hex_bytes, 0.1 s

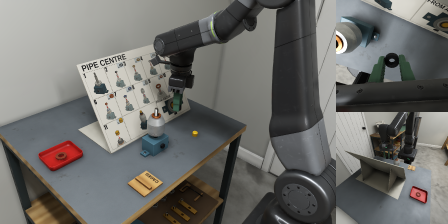R 58 467 831, 0 100 0, 27 0 96, 26. Base. Camera 598, 3 51 86, 100 -5 0

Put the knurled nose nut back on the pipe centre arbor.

8327B47637FE801716FFF800800800
